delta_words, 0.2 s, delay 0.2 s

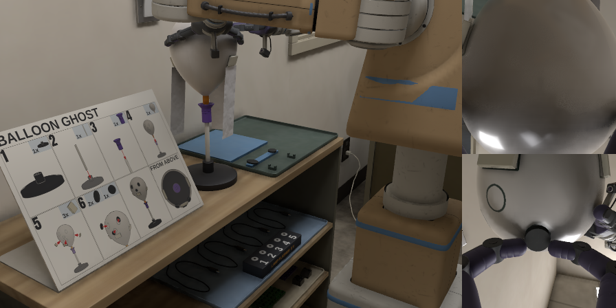R -6 174 1362, -80 -1 -60, 60 -9 -79, 20, tips 0 -20 130, 0 16 130. L -62 201 1289, -18 51 84, -98 0 -21, 126, tips 0 91 135, 0 -88 137. Base. Camera 560, 0 36 93, 100 0 0

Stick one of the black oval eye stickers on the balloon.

R left 1 tipaway 0 open 7t500496500i500504500 L right 1 away 1 tipaway 0t500496502i500504502 B500500500
